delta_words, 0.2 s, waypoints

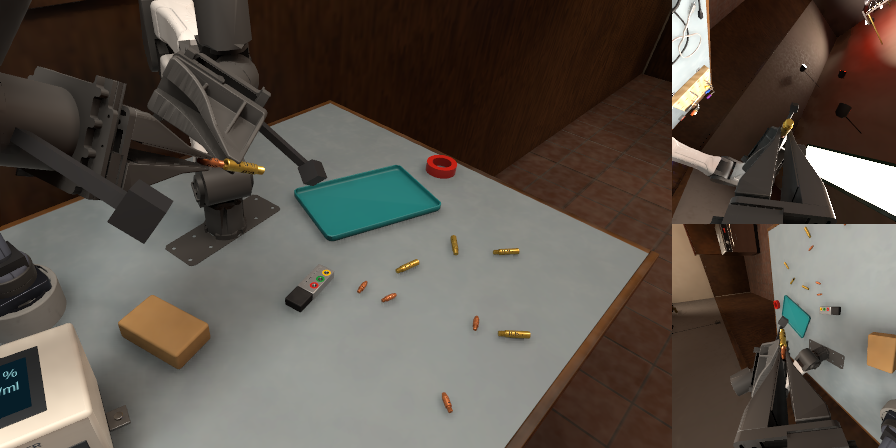R -102 212 343, 51 52 69, -24 85 -46, 6. L -80 233 380, -4 -14 -99, 52 -85 10, 9. Camera 527, 3 62 78, 100 -5 0

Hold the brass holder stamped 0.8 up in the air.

R right 0 tipaway 0 close 5 L right 0 tipaway 0 close 5
